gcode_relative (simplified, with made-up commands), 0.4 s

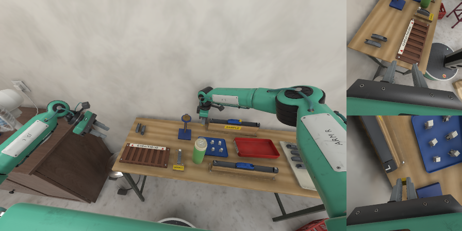R 718 -119 78, -2 -8 -100, -98 20 1, 11. L 501 404 167, 11 -63 -77, -98 -18 0, 38. Base. Camera 138 12 680, 71 8 -70, 11 -99 0

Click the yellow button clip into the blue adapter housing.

T1 G91 G1 X-22.6 Y-9.8 Z25.8 A0.5 B-0.3 C32.4 S0.0
T2 G91 G1 X-0.3 Y0.0 Z0.2
